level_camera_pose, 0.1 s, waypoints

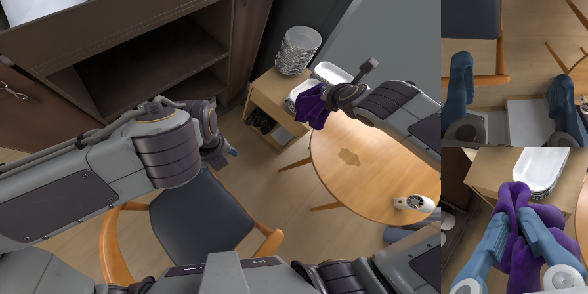R 361 395 359, 22 62 75, 96 1 -28, 6. L -4 364 103, 22 97 -5, 83 -16 53, 72. Base. Camera 1250, 0 93 36, 100 0 0
R590599340522562575596501472006 L499591276522597495583484553072 B500500500

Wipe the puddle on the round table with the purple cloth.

R608604338533562571590501457005
